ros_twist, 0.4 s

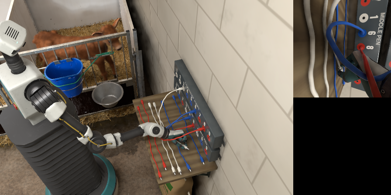R 515 -590 13, 7 -72 -69, 100 9 1, 0, tips 15 37 124, 15 60 126, 7 44 67, -10 40 59, -21 40 53. Base. Camera -127 -1137 1350, 40 54 -74, 76 -64 -5

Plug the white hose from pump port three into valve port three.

twist: {linear: {x: 0.002, y: -0.001, z: 0.070}, angular: {x: 0.00, y: 0.00, z: 0.00}}
gripper: {position: 0.000}
thumb: {thumb_x: -0.003, thumb_y: -0.018, thumb_z: 0.012}
index: {index_x: -0.004, index_y: 0.014, index_z: 0.012}
middle: {middle_x: 0.000, middle_y: 0.000, middle_z: -0.009}
ring: {ring_x: 0.001, ring_y: 0.003, ring_z: -0.007}
little: {little_x: -0.001, little_y: 0.002, little_z: -0.003}
cmd_vel: {linear: {x: 0.000, y: 0.000}, angular: {z: 0.000}}
